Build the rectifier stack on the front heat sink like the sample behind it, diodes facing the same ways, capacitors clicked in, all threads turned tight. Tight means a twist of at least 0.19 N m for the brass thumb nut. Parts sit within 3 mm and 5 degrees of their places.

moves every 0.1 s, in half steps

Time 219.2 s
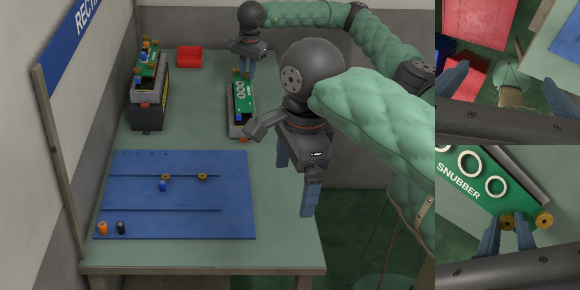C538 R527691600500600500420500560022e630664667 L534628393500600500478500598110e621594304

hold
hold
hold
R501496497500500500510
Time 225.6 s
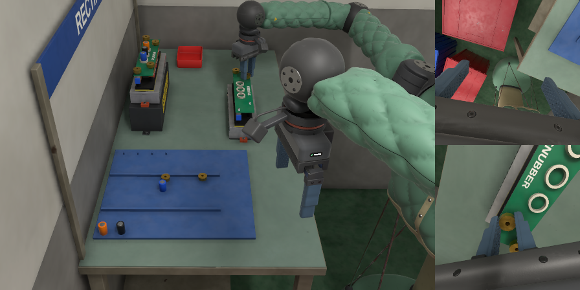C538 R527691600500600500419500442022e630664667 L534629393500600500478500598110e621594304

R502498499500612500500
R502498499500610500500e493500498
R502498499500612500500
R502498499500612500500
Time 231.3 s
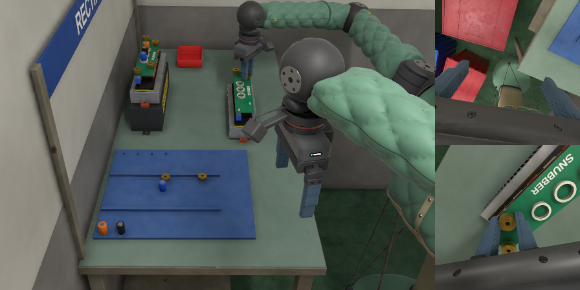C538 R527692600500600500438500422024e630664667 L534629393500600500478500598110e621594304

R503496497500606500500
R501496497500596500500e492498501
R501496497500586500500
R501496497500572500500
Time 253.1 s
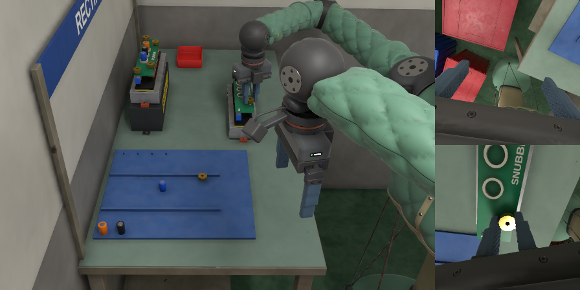C538 R527691560500600500596500529022e599657661 L534629393500600500478500598110e621593304

R502498495498612501500
R502498495499612503500
R500498496501614502500
R500498496498614501500
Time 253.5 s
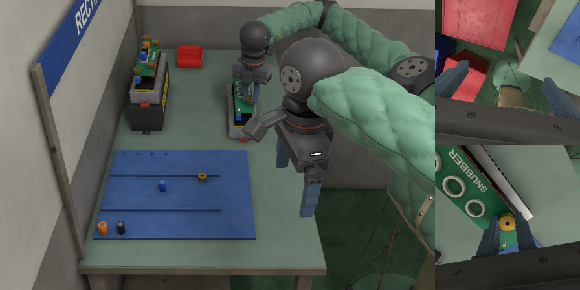C538 R527691560500600500587500450022e599657661 L534629394500600500478500598110e621593304

R500498496499614503500
R501498497501612502500e495496498 Le491500505
R501498497501614502500
R501498497501632502500
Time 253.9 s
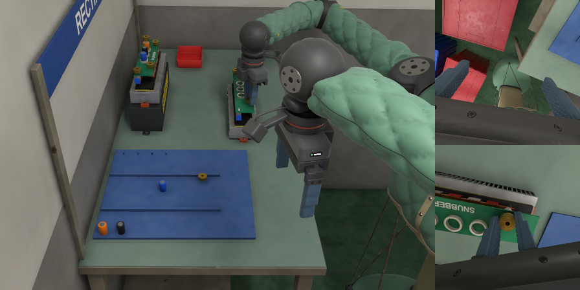C538 R528691560500600500535500406022e599656661 L534629394500600500478500598110e621593304

R501498497501642502500
R501498497501632502500
R501498497501618502500
R501498497501614502500
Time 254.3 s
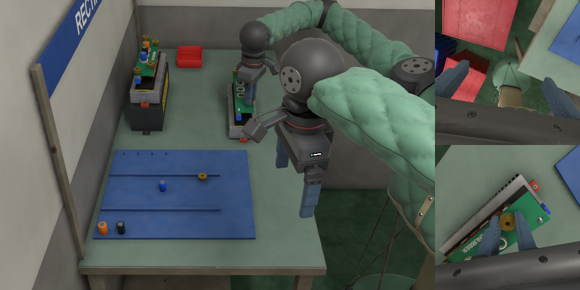C538 R528691560500600500445500417022e599656661 L534629393500600500478500598110e621593304

R501498497501612502500
R501498497500612500500
R501498497500612500500
R501498497501608502500
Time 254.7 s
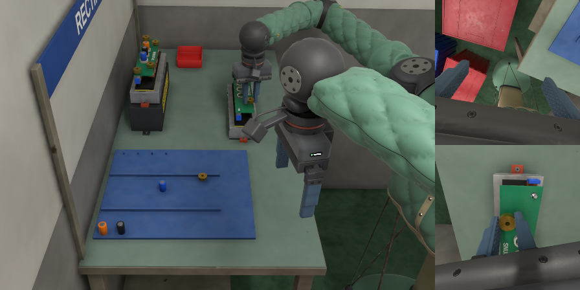C538 R527691560500600501401500483022e599656661 L534629393500600500478500598110e621593304

R501498497501590502500
R501498497501566502500
R501498497498534501500
hold
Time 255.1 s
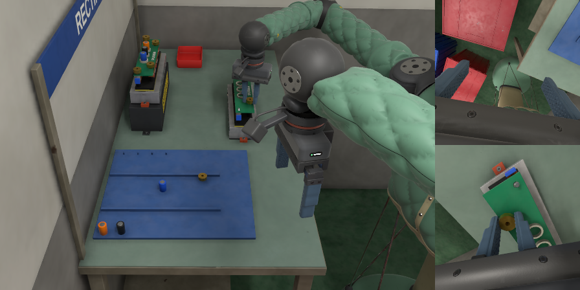C538 R527691560500600501405500530022e599657661 L534629394500600500478500598110e621593304

hold
R501498497501500502510
hold
hold
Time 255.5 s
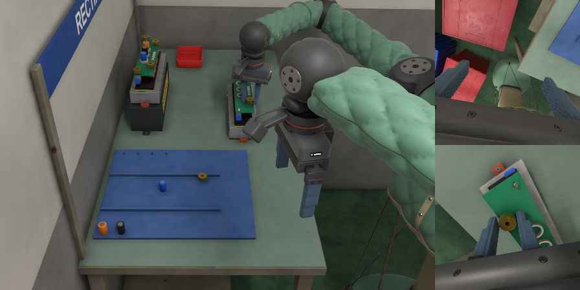C538 R527691560500600501405500531028e599657661 L534629393500600500478500598110e621593304

hold
hold
R504496500500478500500
R504496499500450500500
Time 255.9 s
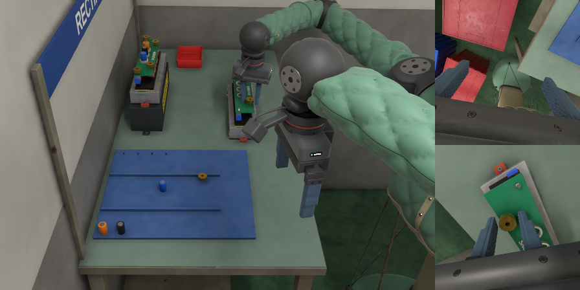C538 R527691560500600501403500525032e599656661 L534629393500600500478500598110e621593304

R502496499500424500500
R502498499500402500500
R502498499500392500500
R504496499500388500500
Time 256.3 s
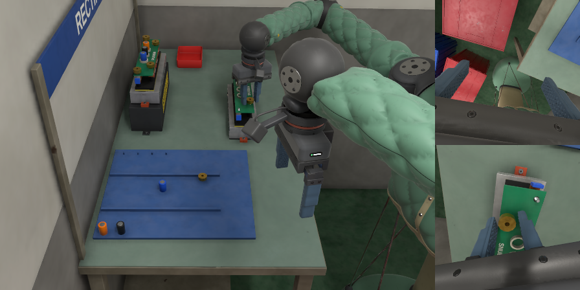C538 R527691560500600500413500451032e599656661 L534629393500600500478500598110e621593304

R502496499500388500500
R502496499502390499500
R501498497502388499500
R503496497500390500500
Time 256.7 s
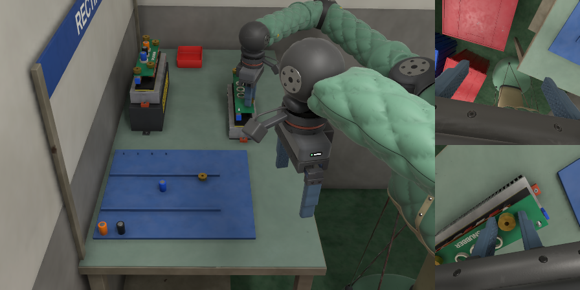C538 R527691560500600501476501403032e599657661 L534629393500600500478500598110e621593304

R504496499500390500500
R502496499500388500500
R502498499500390500500
R502498499500388500500
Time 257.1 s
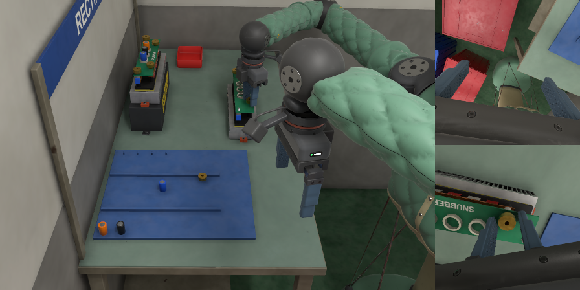C538 R527691560500600500554500416032e599657661 L534629394500600500478500598110e621593304

R502496499500388500500
R503496497500388500500
R504496499500390500500
R502498499500388500500e492498497 Le491504504
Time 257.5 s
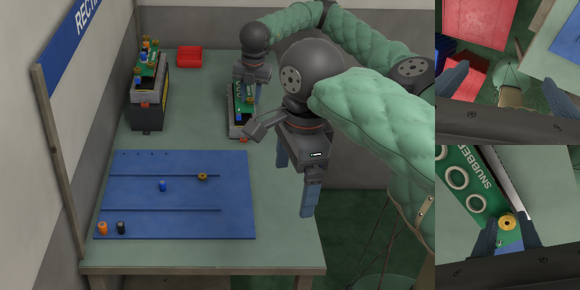C538 R527691560500600500598500481032e599657661 L534629393500600500478500598110e621593304

R502496499500390500500
R501496497500374500500
R502496499502372499500
R504498499502380499500
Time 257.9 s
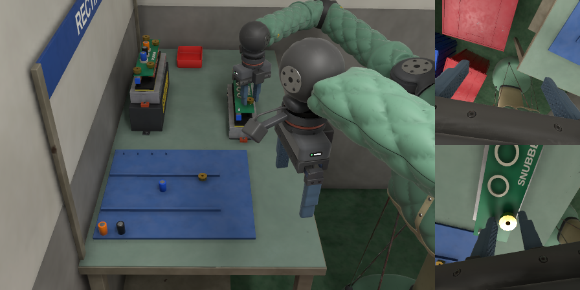C538 R527691560500600501580500560032e599656661 L534629393500600500478500598110e621594304

R504496499500390500500
R502496499499390498500
R502496499500388500500
R501498497500388500500
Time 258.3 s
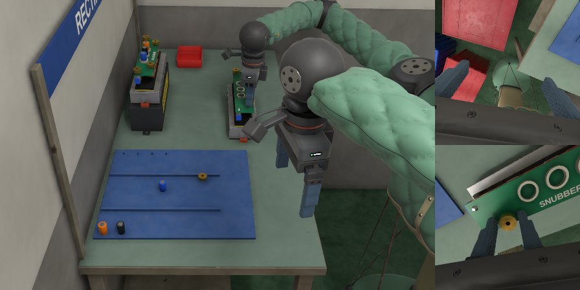C538 R527691560500600500521500598032e599657661 L534629394500600500478500598110e621593304

R504498499500390500500
R502496499500400500500
R502496499500418500468
R502496499502446499500
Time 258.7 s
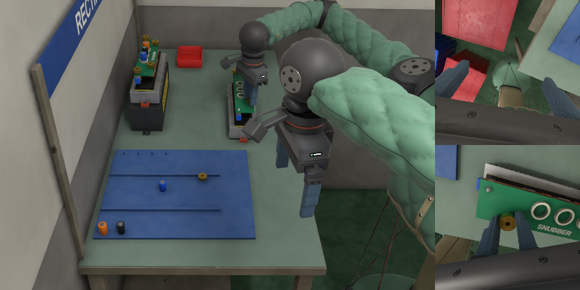C538 R527691560500600500447500585023e599657661 L534629394500600500478500598110e621594304

hold
R504498499500496500500
hold
R504498499500516500500
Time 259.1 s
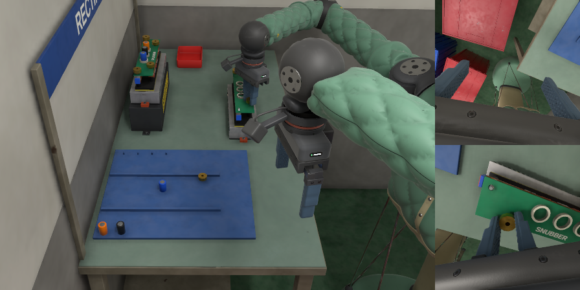C538 R527691560500600500444500583022e599657661 L534629393500600500478500598110e621593304

R504498499500544500500
R503498497500572500500
R503498497500594500500
R503498497500608500500
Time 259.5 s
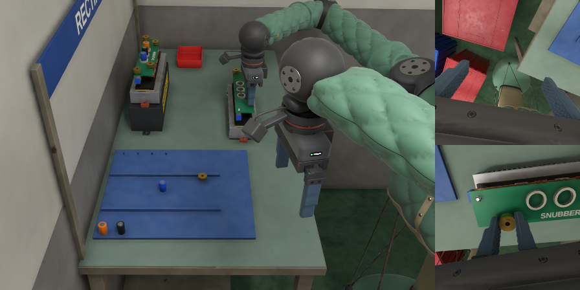C538 R527691560500600500497500600022e599657661 L534629394500600500478500598110e621594304

R503498497500614500500
R503498497500614500500
R503498497500612500500
R503498497500612500500
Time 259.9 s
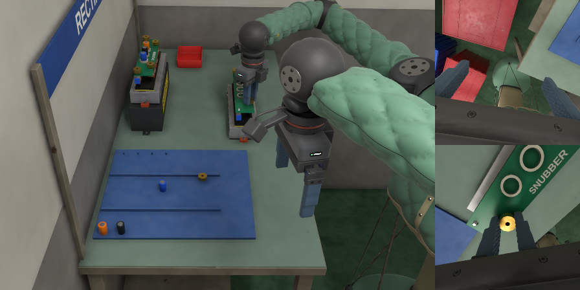C538 R527691560500600500563500577022e599657661 L534629394500600500478500598110e621594304

R503498497500612500500
R503498497500612500500
R503498497500614500500
R502498495500614500500
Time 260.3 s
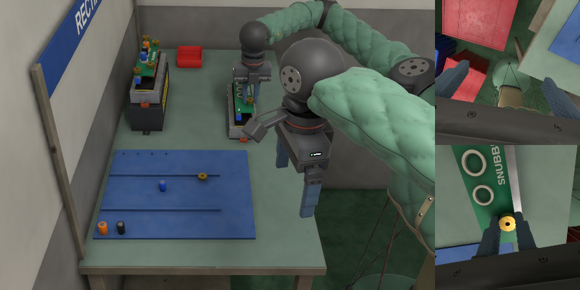C538 R527691560500600500600500497022e599657662 L534629394500600500478500598110e621594304

R502498495500614500500
R502498495500614500500e490498497 Le491502504
R500498496500612500500
R500498496500628500500
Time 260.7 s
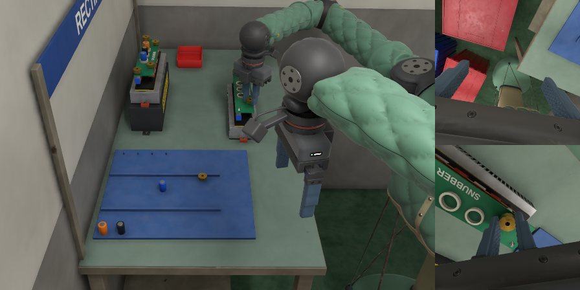C538 R528691560500600500569500427022e599657661 L534629394500600500478500598110e621594304

R500498496501630502500
R500498496501616502500
R500498496499610503500
R501498497499612503500
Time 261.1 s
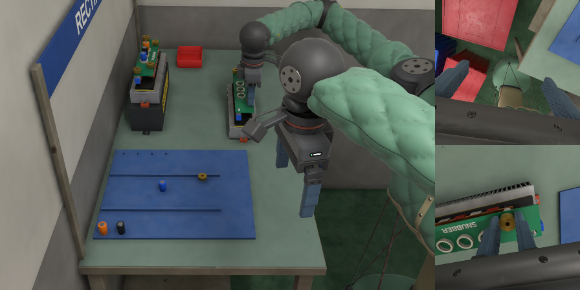C538 R528691560500600500490500400022e599656661 L534629393500600500478500598110e621594304

R501498497501614502500
R501498497501614502500
R501498497501612502500
R501498497501614502500
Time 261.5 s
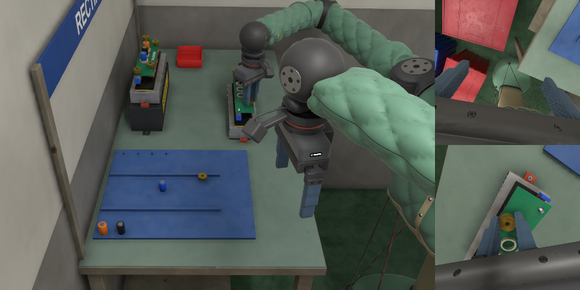C538 R528691560500600501421500439022e599657661 L534629393500600500478500598110e621594304

R501498497500614500500
R501498497500612500500
R501498497501604502500
R501498497501586502500
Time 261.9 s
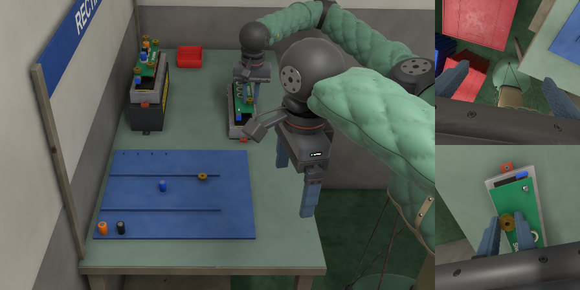C538 R527691560500600501401500512022e599657661 L534629394500600500478500598110e621594304

R502498499500560500500
R502498499500530500500
hold
hold
R502498499500500500510
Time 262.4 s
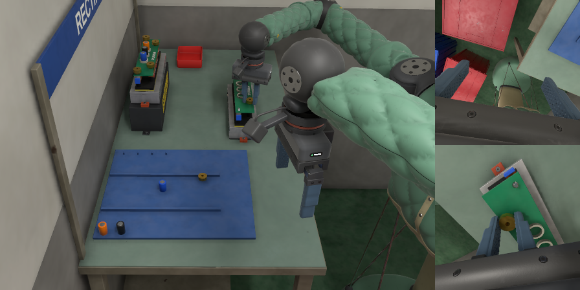C538 R527691560500600501405500532022e599657661 L534629393500600500478500598110e621594304

hold
hold
hold
R503496497501496502500
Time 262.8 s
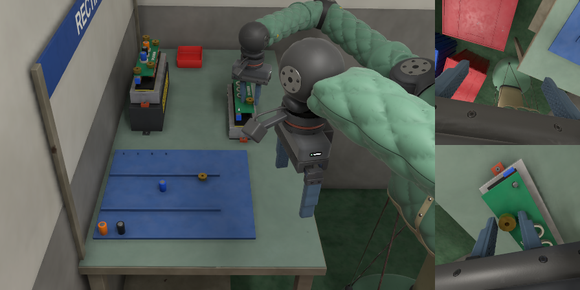C538 R527692560500600501405500532032e599657661 L534629394500600500478500598110e621594304

R503496497501476502500
R501496497500448500500
R502496499499420498500
R502496499500398500500
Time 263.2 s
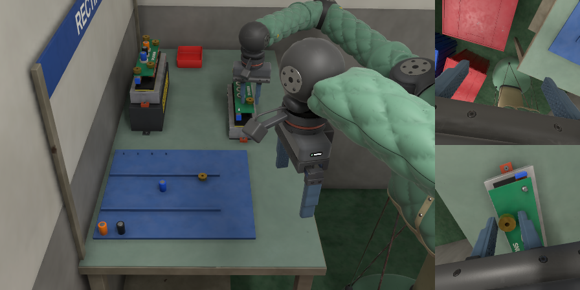C538 R527691560500600501400500496032e599657661 L534629393500600500478500598110e621594304

R504498499500392500500
R504498499500386500500
R502496499500386500500
R502496499500386500500
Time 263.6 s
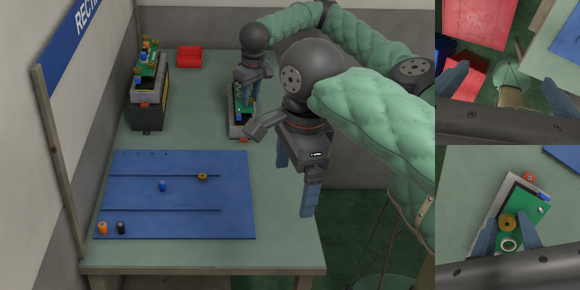C538 R527691560500600500433500425032e599657661 L534629394500600500478500598110e621594304

R504496499500386500500
R504496499500386500500
R502496499500386500500e490500497
R501496497500386500500
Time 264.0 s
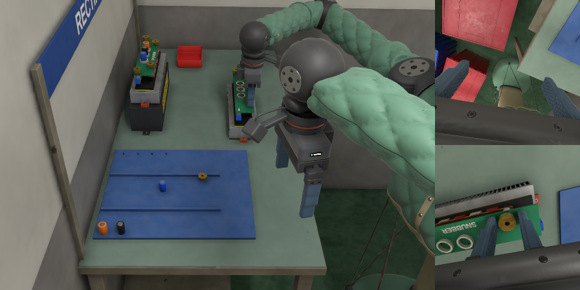C538 R527691560500600500500500400032e599657661 L534629393500600500478500598110e621594304

R501496497500386500500
R502498499500386500500
R502498499500386500500
R504496499500388500500
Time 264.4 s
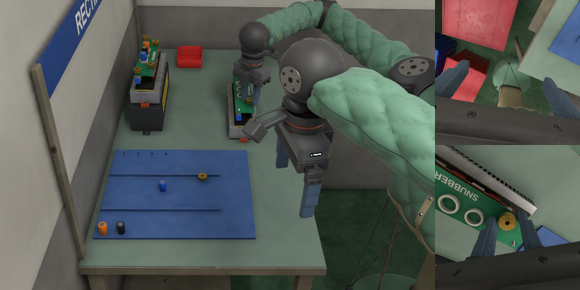C538 R527691560500600500580500440032e599657661 L534629393500600500478500598110e621593304

R504496499500386500500
R502496499500388500500
R502498499500386500500
R502498499500388500500
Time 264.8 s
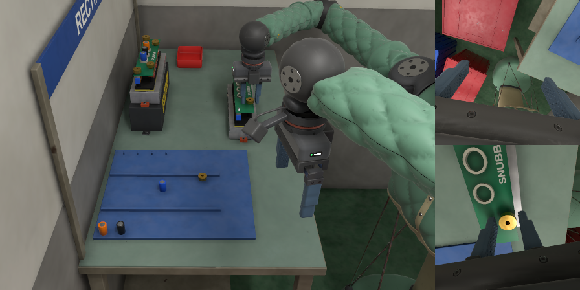C538 R527691560500600500598500520032e599657661 L534629393500600500478500598110e621593304

R502496499500388500500
R502496499500386500500
R504498499502388499500
R504498499502386499500e490500497 Le491502505
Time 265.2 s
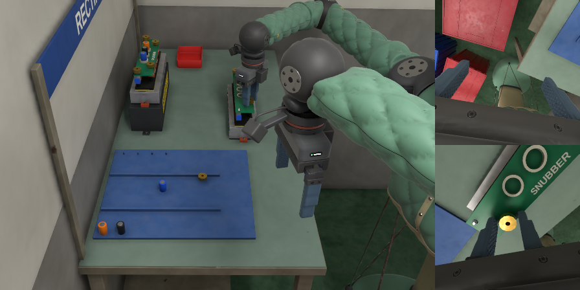C538 R527691560500600500552500586032e599657661 L534629393500600500478500598110e621593304

R501496497500388500500
R501494497500370500500
R502494499500366500500
R504498499500376500500
